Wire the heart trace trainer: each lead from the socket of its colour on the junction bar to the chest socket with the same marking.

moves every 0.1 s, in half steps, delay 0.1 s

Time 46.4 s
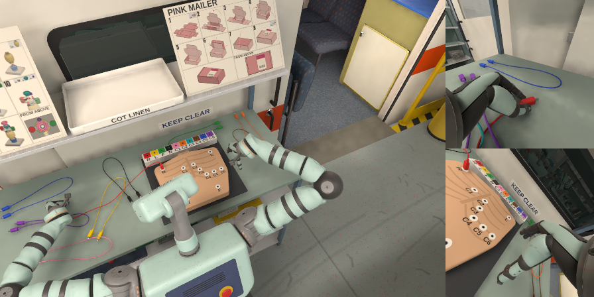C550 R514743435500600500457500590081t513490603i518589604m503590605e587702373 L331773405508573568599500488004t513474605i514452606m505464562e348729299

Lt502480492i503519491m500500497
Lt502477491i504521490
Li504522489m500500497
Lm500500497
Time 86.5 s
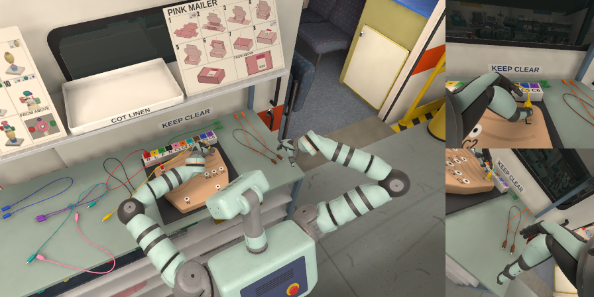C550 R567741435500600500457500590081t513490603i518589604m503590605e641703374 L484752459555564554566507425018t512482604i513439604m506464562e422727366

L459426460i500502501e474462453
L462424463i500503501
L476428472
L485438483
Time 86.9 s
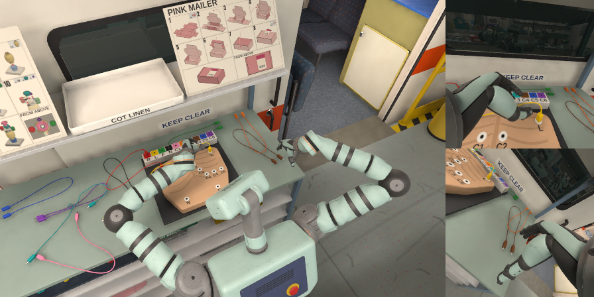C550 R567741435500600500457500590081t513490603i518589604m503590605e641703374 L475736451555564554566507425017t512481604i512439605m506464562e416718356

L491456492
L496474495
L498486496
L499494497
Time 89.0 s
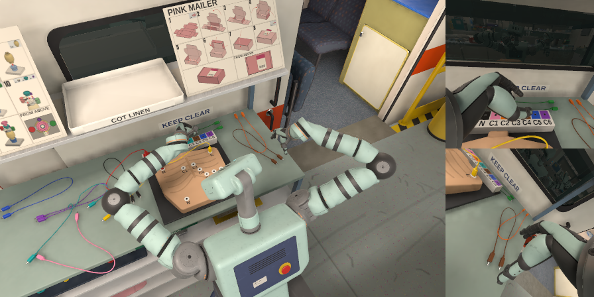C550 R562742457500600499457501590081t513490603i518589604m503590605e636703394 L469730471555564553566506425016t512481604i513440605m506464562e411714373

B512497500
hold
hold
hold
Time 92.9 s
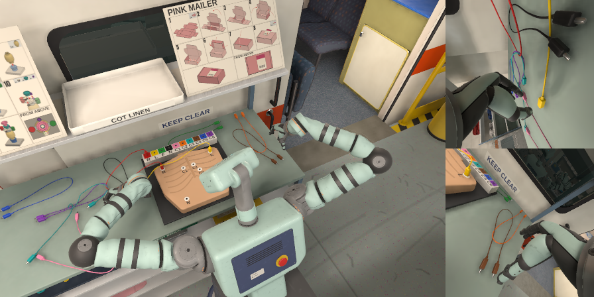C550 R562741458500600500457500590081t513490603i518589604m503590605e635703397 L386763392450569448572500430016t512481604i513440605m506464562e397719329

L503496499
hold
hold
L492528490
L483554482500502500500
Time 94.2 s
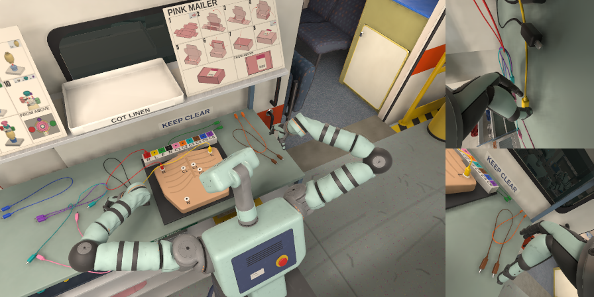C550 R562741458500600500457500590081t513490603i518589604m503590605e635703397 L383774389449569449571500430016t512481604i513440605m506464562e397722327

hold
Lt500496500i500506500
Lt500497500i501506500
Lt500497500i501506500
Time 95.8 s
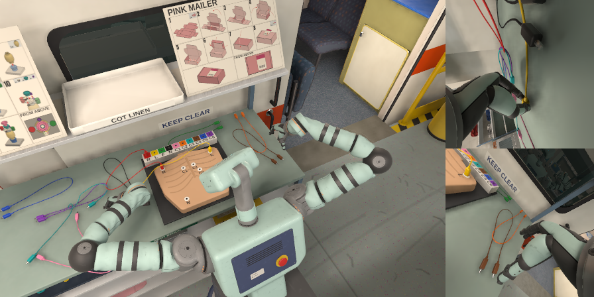C550 R562741458500600500457500590081t513490603i518589604m503590605e635703397 L383774389449569449571500430002t512473604i514454605m506463557e397722327

L501472503504500501500m500500498
L501446510507498500500
L497420529523498498500
L494406552538498497500t503478491m500499498
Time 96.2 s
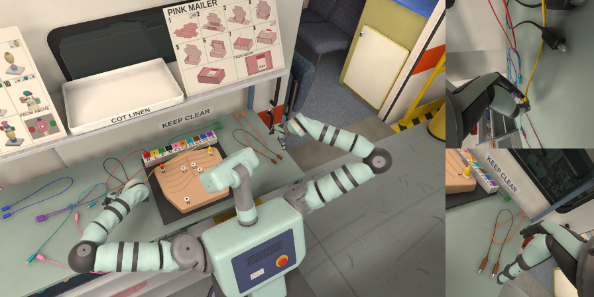C550 R562741458500600500457500590081t513490603i518589604m503590605e635703397 L382763393450574455572506431002t512473604i514454605m506463555e397720326

L491412567547498498500
L492428577553498497500e504482522
L492444579554502495500
L495452583554506495500
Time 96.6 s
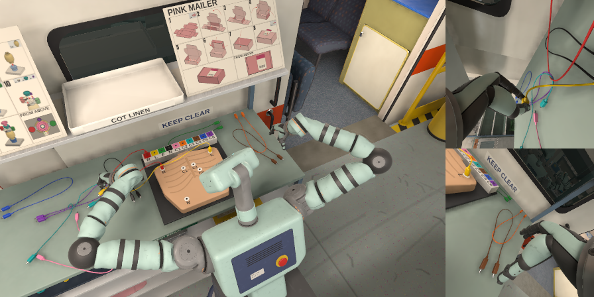C550 R562741458500600500457500590081t513490603i518589604m503590605e635703397 L380748410454587485573528438002t512473604i514454605m506462553e398717329

L497460583554508495500
L502468583555510496500
L505476583554514495500
L508480585552518494500
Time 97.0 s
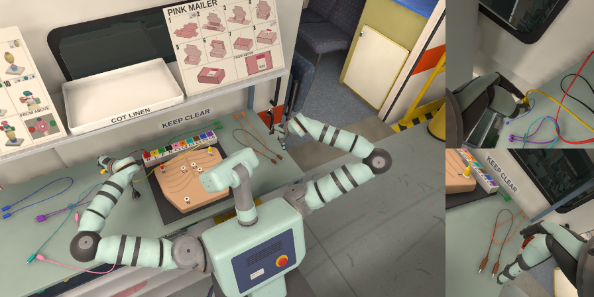C550 R562741458500600500457500590081t513490603i518589604m503590605e635703397 L380742427457588519571546447002t512473604i514454605m506462553e398716333

L512478583552522494500
L518474580551524493500
L525462574548528494500
L531450572547532495500e499504526
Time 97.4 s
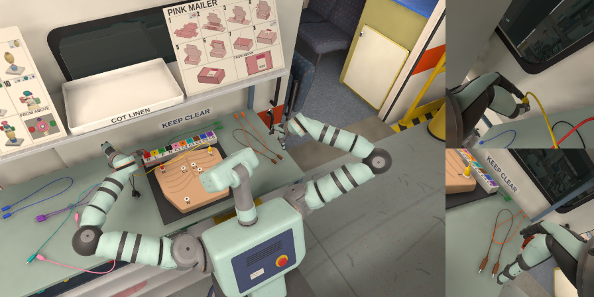C550 R562741458500600500457500590081t513490603i518589604m503590605e635703397 L383736447467576555567560456002t512473604i514454605m506462553e397718338

L537442566543536493500e500502524
L545436562541540494500e501504527
L551436556535544495500t505478492i504521490
L557440551529546496500
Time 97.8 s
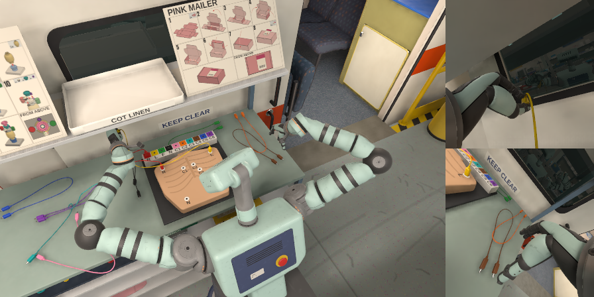C550 R562741458500600500457500590081t513490603i518589604m503590605e635703397 L392722462490556582558571459002t512473604i514454605m506462553e397718343

L561446541525550495500
L566456535519552496500
L567468526511554498500
L566482520501556498500
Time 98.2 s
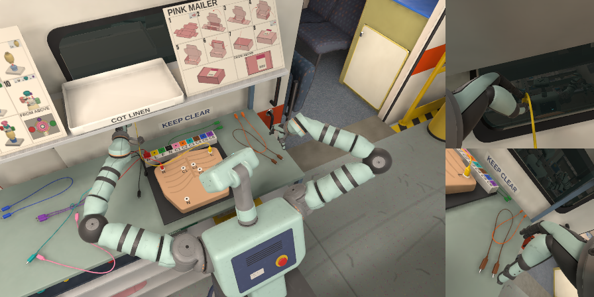C550 R562741458500600500457500590081t513490603i518589604m503590605e635703397 L407711472523542588544576452002t513473604i514453605m506462553e397721349

L564500512490554501500
L557516505483550500500
L546530497473546501500e521470533
L534542492463540501500
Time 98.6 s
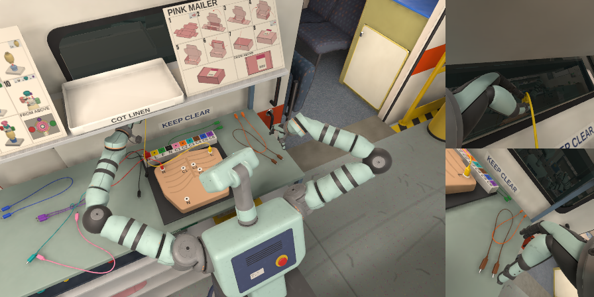C550 R562741458500600500457500590081t513490603i518589604m503590605e635703397 L421713474554549568522571433002t513473604i514453605m506462553e400717355

L521552487456532501500
L511558483452524499500
L501560481448516499500
L491560477446510498500
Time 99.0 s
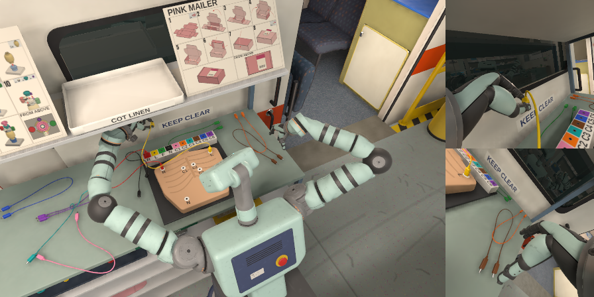C550 R562741458500600500457500590081t513490603i518589604m503590605e635703397 L425726470567566535504544410002t514473604i514453605m506462553e405711361

L486560474446504498500
L485564473449500497500
L487572479461498498500
L492576487472498498500
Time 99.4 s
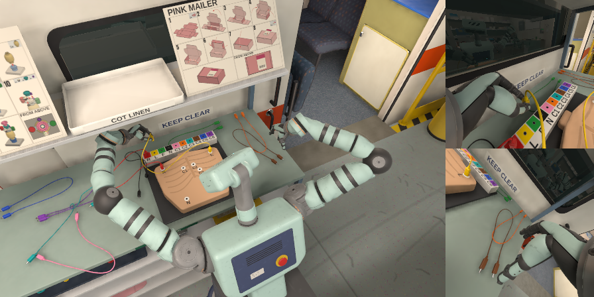C550 R562741458500600500457500590081t513490603i518589604m503590605e635703397 L422741465569572506503506400002t514473604i513453605m506462553e409708367

L496556492486498500500
L499530494494500501500
L501510496
L502500497500500500500
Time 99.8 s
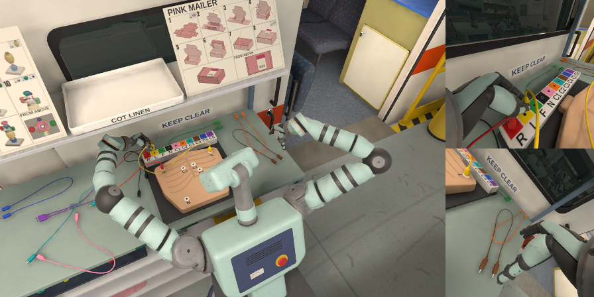C550 R562741458500600500457500590081t513490603i518589604m503590605e635703397 L421752463569572500503496400002t514473604i513453605m506462553e408711369

Lt502479491
hold
hold
L501502496507500500500
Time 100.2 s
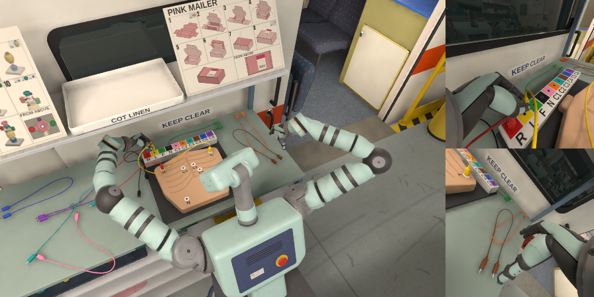C550 R562741458500600500457500590081t513490603i518589604m503590605e635703397 L421752463570572500504496400002t513473604i513453605m506462553e408711369

L500508493513500499500
L499508494511500498500
L501506496
L502506497
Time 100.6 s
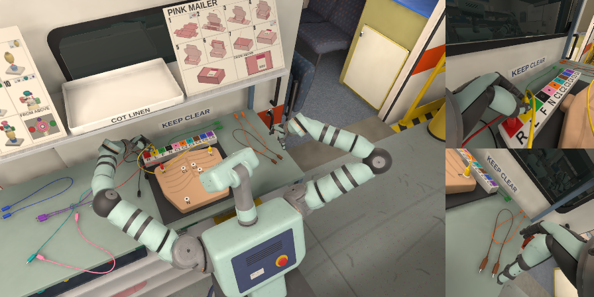C550 R562741458500600500457500590081t513490603i518589604m503590605e635703397 L421754463570571505503503400002t513473604i513453605m506462553e406713367

L501506498
L501506498
L501506498
hold
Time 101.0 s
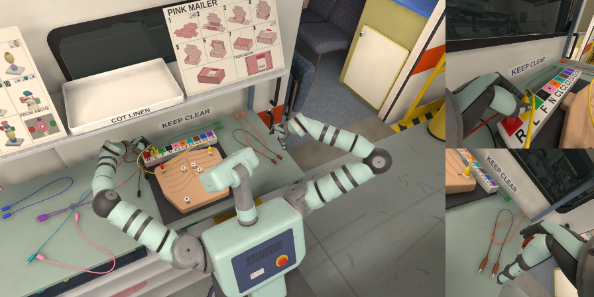C550 R562741458500600500457500590081t513490603i518589604m503590605e635703397 L421756463570571505503503400002t513473604i513453605m506462553e406714367

hold
hold
L501500496t504469484i507531481
L501502496t505464479i509536475
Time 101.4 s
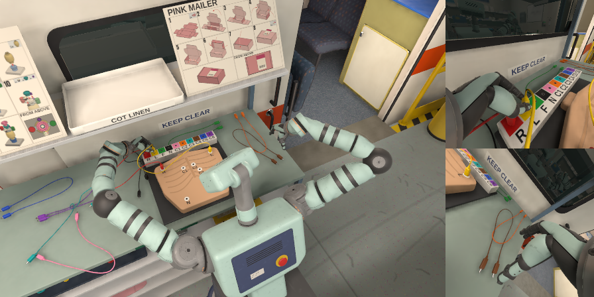C550 R562741458500600500457500590081t513490603i518589604m503590605e635703397 L421756463570571505503503400002t513472604i513453605m506462553e406714367

L501504496t505462478i509538473
L501506496t505463478
L501508496
L499510497
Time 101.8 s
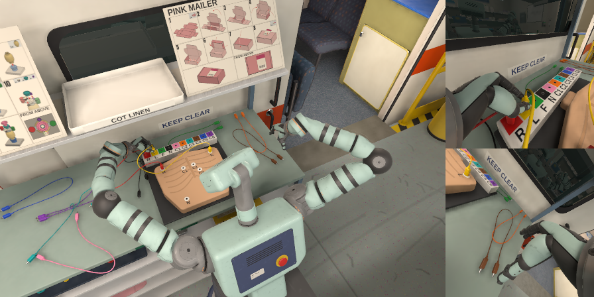C550 R562741458500600500457500590081t513490603i518589604m503590605e635703397 L421757463570571505503503400001t513471604i514453606m506462553e406715367

L499510497
L501512496
L501514496
L501516496
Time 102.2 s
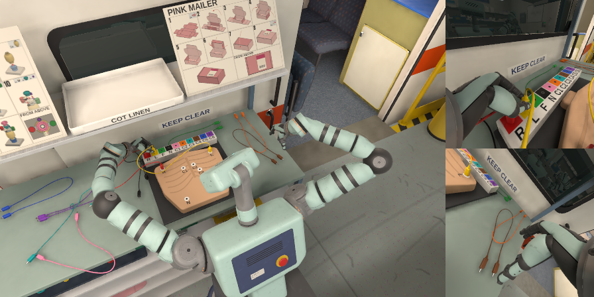C550 R562741458500600500457500590081t513490603i518589604m503590605e635703397 L421757462570571505504504400001t514471603i514452606m506462553e405715367

hold
hold
L501508496
hold
Lt504465480i509539472
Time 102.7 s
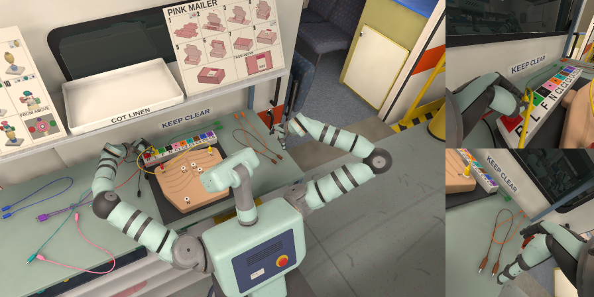C550 R562741458500600500457500590081t513490603i518589604m503590605e635703397 L421758463570571505504504400001t514470603i514452606m506462553e405716367

hold
L501506496t502472486i506532481
L501502496t501490497i502512496
L501496496t500501500i500499500
L502494494t500501500
L499492494t500501500i499498500
L486480495t500502499
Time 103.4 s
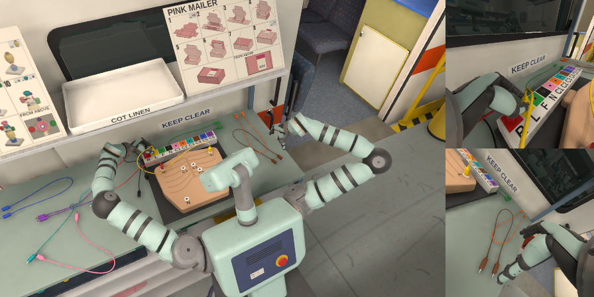C550 R562741458500600500457500590081t513490603i518589604m503590605e635703397 L421758462570571505504503400004t514472604i514449606m506462553e405715366

L470464494t500505500i499495499m500500501
L450434493502502501500t500509500i500491498m500501504
L435412490505504503500t499507501m500501503
L433424474519514508500i500495500m500501506
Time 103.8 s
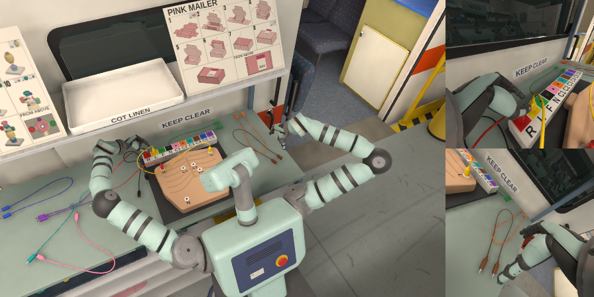C550 R562741458500600500457500590081t513490603i518589604m503590605e635703397 L412747461570571505502504400012t514478604i513443605m506463555e407713368

L439450454532526514500m500500505
L440472431538530518500m499500505
L441488412542528524500i500501500
L441494398541524528500m500500502e470506422
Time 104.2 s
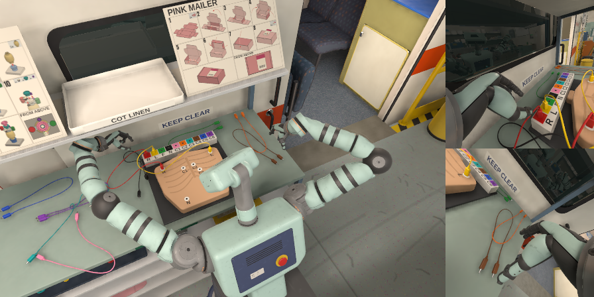C550 R562741458500600500457500590081t513490603i518589604m503590605e635703397 L398738450562578511483527405017t513481604i513440606m505464561e402716360

L438494388540520530500m500500501e475504416
L436494387536516532500
L435498389534514535500
L435500389533516537500
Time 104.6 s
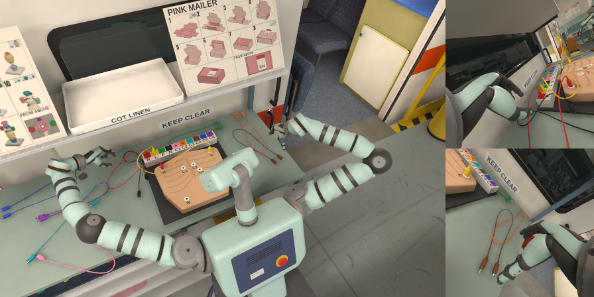C550 R562741458500600500457500590081t513490603i518589604m503590605e635703397 L383738427545585528462546420016t513481604i513440605m505464562e397717339

L436500387531516540500
L440500389530516545500
L442500396529516546500
L448504405526518547500
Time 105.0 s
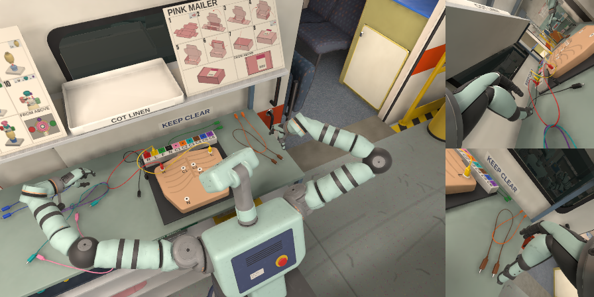C550 R562741458500600500457500590081t513490603i518589604m503590605e635703397 L370738407525587543442549435016t513481604i513440605m505464562e397720327

L453510415524518547500
L460520427520520549500
L466530436517522550500
L476546450518524548500
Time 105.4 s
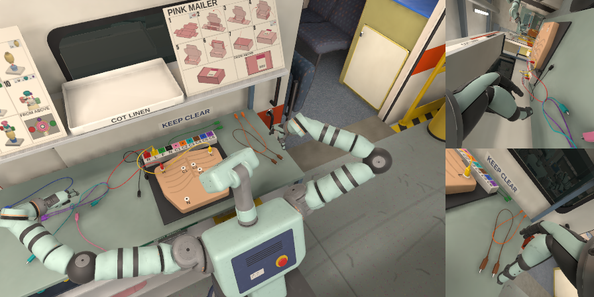C550 R562741458500600500457500590081t513490603i518589604m503590605e635703397 L358741388501582557419534453016t513481604i513440605m505464562e398722318

L481562463515526546500
L486574481511522541500
L492576497508518532500
L497556501505512518500
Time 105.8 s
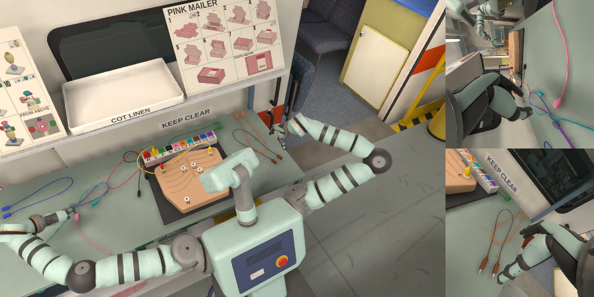C550 R562741458500600500457500590081t513490603i518589604m503590605e635703397 L352757381485571569404506473016t513481604i513440605m505464562e399725313

L501530503502506508500
L502510501
hold
hold
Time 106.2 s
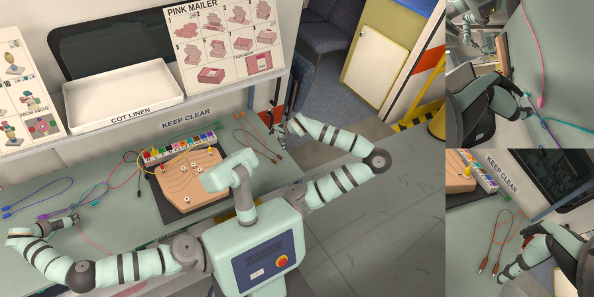C550 R562741458500600500457500590081t513490603i518589604m503590605e635703397 L351763381484569570403500478016t513481604i513440605m505464562e399725313

L503496499
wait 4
L504494501
hold
hold
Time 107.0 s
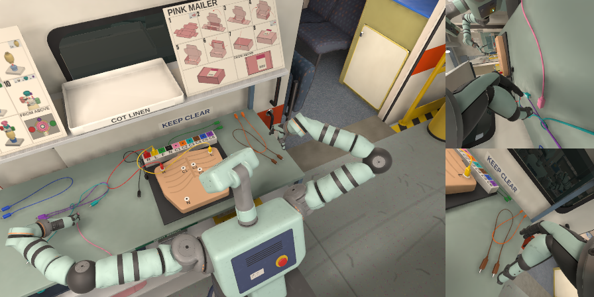C550 R562741458500600500457500590081t513490603i518589604m503590605e635703397 L352763382484570570403500477016t513481604i513440605m505464562e399725313

hold
L499528512
L497556522
L498548521
L499526512501500503500
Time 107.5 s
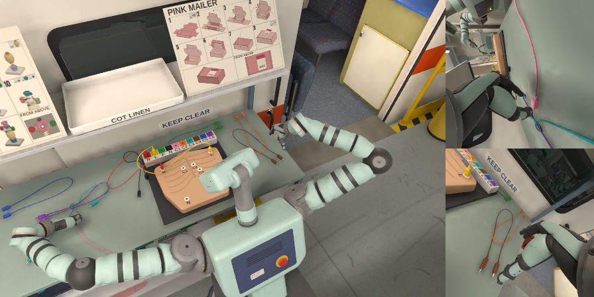C550 R562741458500600500457500590081t513490603i518589604m503590605e635703397 L351769384484570570403501478016t513481604i513440605m505464562e397726317

L502508504
hold
L503496499
hold
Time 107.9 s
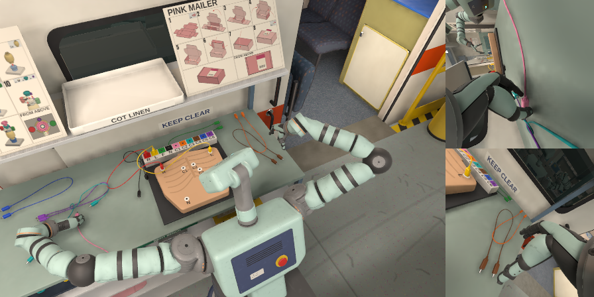C550 R562741458500600500457500590081t513490603i518589604m503590605e635703397 L351774386483569570403500478016t513481604i513440605m505464562e397726318

Lt500498500i500503500
Lt500496500i500505500
Lt500496500
Lt500496500i500505500
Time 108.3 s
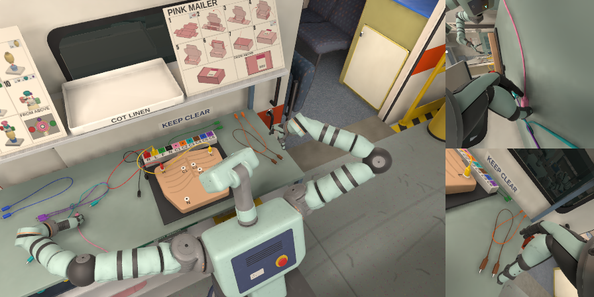C550 R562741458500600500457500590081t513490603i518589604m503590605e635703397 L351774386483569570403499478014t513480604i513442605m505464562e397726318

Lt500496500i500505500
Li500505500
Lt500497500i500506500
Lt500497500i501506500
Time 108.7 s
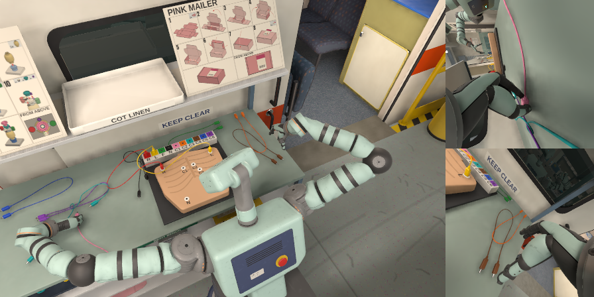C550 R562741458500600500457500590081t513490603i518589604m503590605e635703397 L351774386483569570403499478007t513475604i513448606m505464562e397726318

Lt500496500i501506500
Lt500497499i501505498
Lt501488496i502513494m500500498
Lt502480492i504520490m500500497
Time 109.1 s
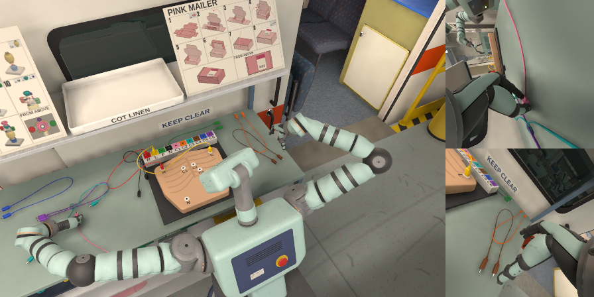C550 R562741458500600500457500590081t513490603i518589604m503590605e635703397 L351773386483569570403499478004t513474605i514452606m505464562e397726318

Lt503477491i504521490
Lm500500497
Lt502478491m500500497
hold
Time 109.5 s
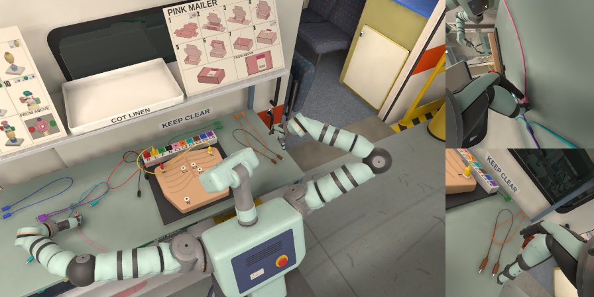C550 R562741458500600500457500590081t513490603i518589604m503590605e635703397 L351774386483569570403499478002t513473604i514453605m505463559e397726318

Li504521490m500500497
L503492499
L504470501499500497500
L507444504498502496500m500500498
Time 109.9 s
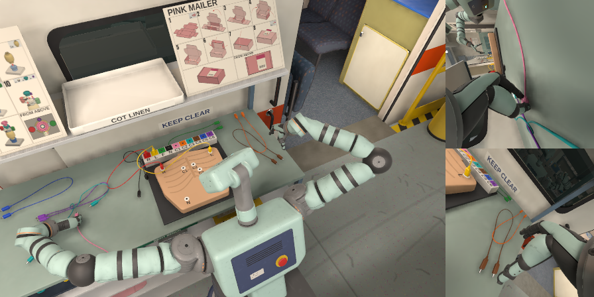C550 R562741458500600500457500590081t513490603i518589604m503590605e635703397 L351773386483569570403499478002t513472604i514453605m505463556e397726318

L514412512494504491500
L525390524490504483500
L542392538483506474500t503479492m500499498
L557402551477508470500
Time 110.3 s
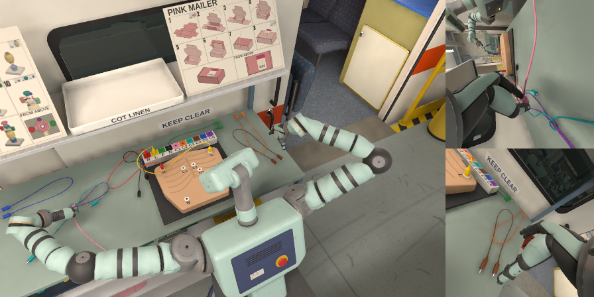C550 R562741458500600500457500590081t513490603i518589604m503590605e635703397 L353756389490573567402506479002t512472604i514453605m505463554e397724321

L575424560471508468500e502472569
L591446566468508469500
L600464567467508470500
L603478565466508475500
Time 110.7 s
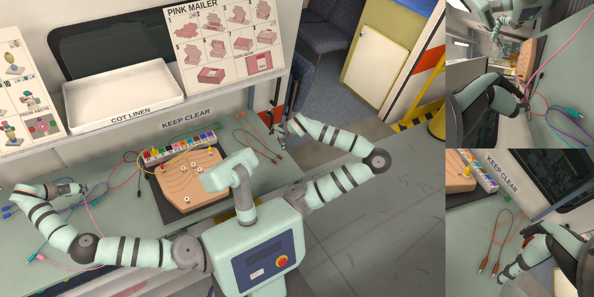C550 R562741458500600500457500590081t513490603i518589604m503590605e635703397 L369741401512586550405524482002t513472604i514453605m505462553e397719333

L606488562466508479500
L608492561466508482500
L611496560465506484500e511486556
L612498559464506485500e517482560
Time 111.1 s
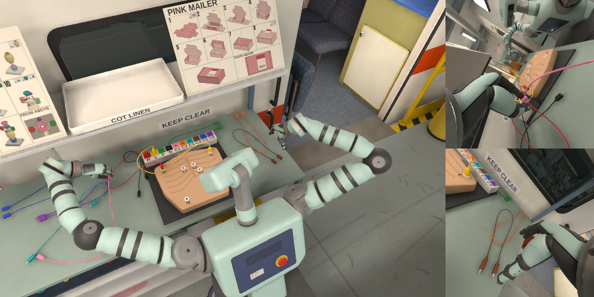C550 R562741458500600500457500590081t513490603i518589604m503590605e635703397 L392738414529593525408534479002t512472604i514453605m505462553e398716343

L612498556463506490500
L613498554461506493500
L613500554460504495500t504479491
L614502553458504498500
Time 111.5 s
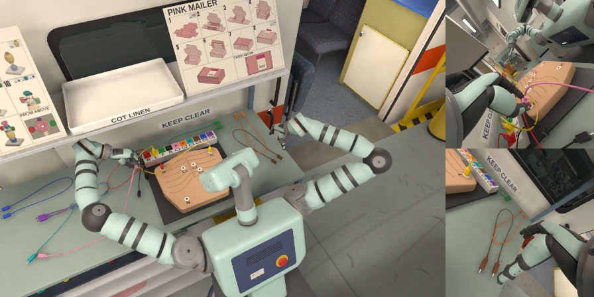C550 R562741458500600500457500590081t513490603i518589604m503590605e635703397 L417738426536593496410534473002t512472604i514453605m505462553e403712356

L615506548456504501500
L614508546452502506500e562492595
L605512537450502510500e570496593
L592520528451500513500
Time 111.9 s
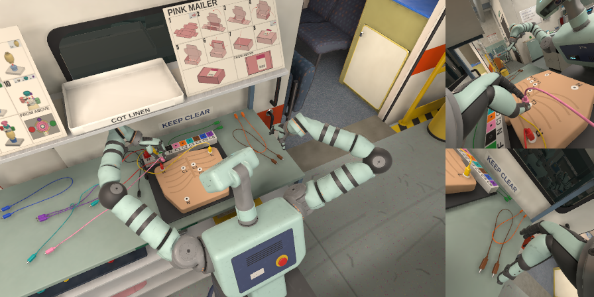C550 R562741458500600500457500590081t513490603i518589604m503590605e635703397 L441739437534586463409522466002t513472604i514453605m505462553e413709375

L565542518461500512500
L540556508474500509500
L519548501487500505500
L507528497
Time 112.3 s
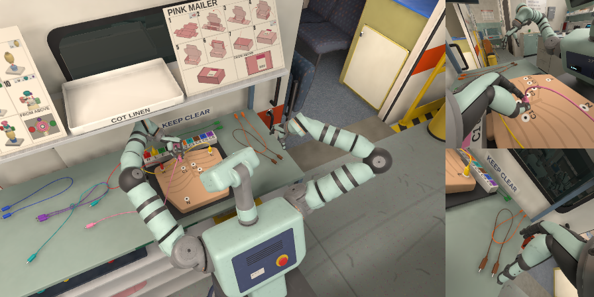C550 R562741458500600500457500590081t513490603i518589604m503590605e635703397 L457748441527574438407502463002t513472604i514453605m505462553e423712388

L501510496500498500500
hold
hold
L499498497
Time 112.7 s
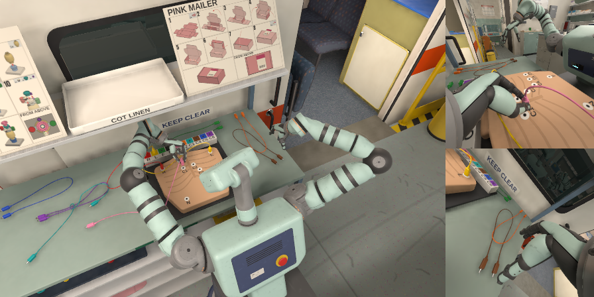C550 R562741458500600500457500590081t513490603i518589604m503590605e635703397 L457752441527573437407501462002t513472604i514453605m505462553e423714389

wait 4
L499498494
L497498493
L499498494
hold
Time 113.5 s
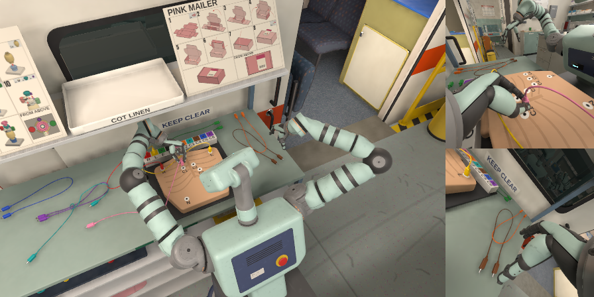C550 R562741458500600500457500590081t513490603i518589604m503590605e635703397 L457752441527573437408501462002t513472604i514453605m505462553e423714389

hold
L499504497498500499500
L499512497497500498500
L499512497
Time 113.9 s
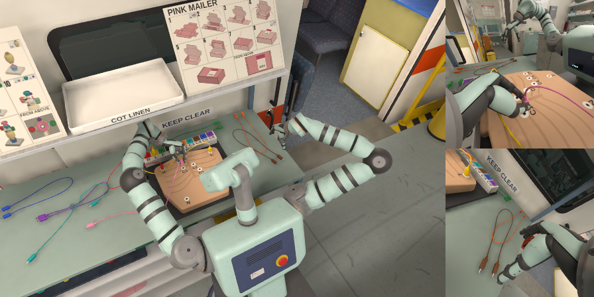C550 R562741458500600500457500590081t513490603i518589604m503590605e635703397 L457753441527572436408501462002t513472604i514453605m505462553e423714389

L498508496
L499506494
L501506496
L501506496
